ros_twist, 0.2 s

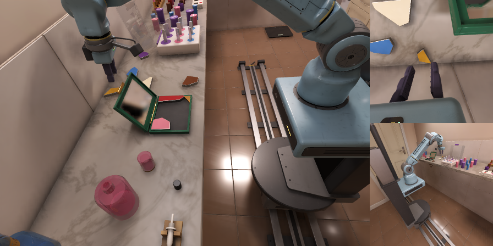R 715 112 964, 11 4 -99, -18 98 2, 35. Base. Camera 432 563 1261, 14 -66 -74, -99 -8 -12

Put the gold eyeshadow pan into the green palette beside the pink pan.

twist: {linear: {x: 0.029, y: -0.029, z: -0.117}, angular: {x: 0.01, y: -0.03, z: 0.03}}
gripper: {position: 0.035}
cmd_vel: {linear: {x: 0.000, y: 0.000}, angular: {z: 0.00}}
